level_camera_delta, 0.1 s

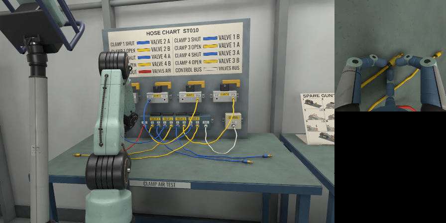R -327 457 1106, -49 87 -6, -53 -25 81, 21, tips 0 -18 132, 18 10 132, -15 9 133. Base. Camera 463, -1 19 98, 100 4 0

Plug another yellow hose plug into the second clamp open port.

R500507500500500500482t500504500i496498500m504497500
